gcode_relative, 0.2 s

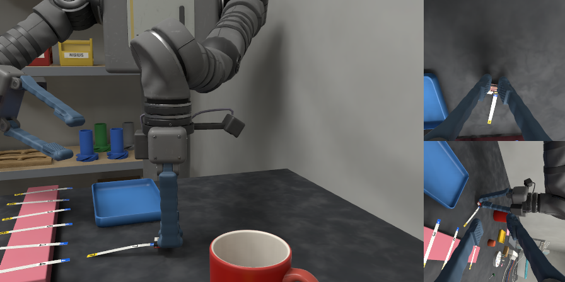R 595 -115 154, 39 83 -40, 10 39 91, 44. L 683 51 27, 0 0 -100, 100 3 0, 12. Camera 1211 85 278, -98 5 -21, 5 100 0

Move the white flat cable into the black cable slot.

T2 G91 G1 X1.0 Y-0.1 Z-5.0 A0.0 B0.0 C0.0 S5.9
